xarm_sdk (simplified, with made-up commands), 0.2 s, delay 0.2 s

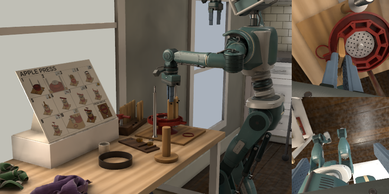R 313 -161 523, 0 0 -100, 0 -100 0, 110. L 256 517 187, 0 0 -100, 80 -60 0, 10. Base. Camera -605 2162 601, 51 -84 -21, -86 -52 0
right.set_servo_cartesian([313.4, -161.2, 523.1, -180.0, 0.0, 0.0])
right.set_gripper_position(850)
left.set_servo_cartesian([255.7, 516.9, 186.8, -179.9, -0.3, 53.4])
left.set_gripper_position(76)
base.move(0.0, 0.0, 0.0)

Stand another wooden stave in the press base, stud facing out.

left.set_gripper_position(161)
base.move(-0.1, 0.0, 0.0)
